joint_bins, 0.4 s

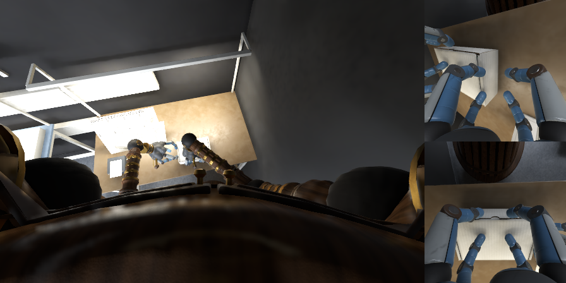R joints -42 4 -10 83 2 -87 -6, 375 133 95, -2 0 -100, 54 84 -1, 77, tips 0 -48 179, 47 0 179, 0 49 179, -48 0 179. L joints -38 -21 48 88 50 -77 -55, 399 295 72, 11 -53 -84, -81 44 -39, 68, tips 0 42 179, 44 1 179, 0 -45 179, -42 0 179. Torso joints 712. Base. Head 2 69. Camera 87 5 1131, 36 1 -93, 3 -100 0

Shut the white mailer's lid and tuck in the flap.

130 137 130 113 139 121 124 99 128 128 128 128 128 128 128 127 128 128 128 128 128 128 127 128 126 128 130 86 128 128 128 127 127 128 128 129 128 128 128 128 128 128 128 128 128 128
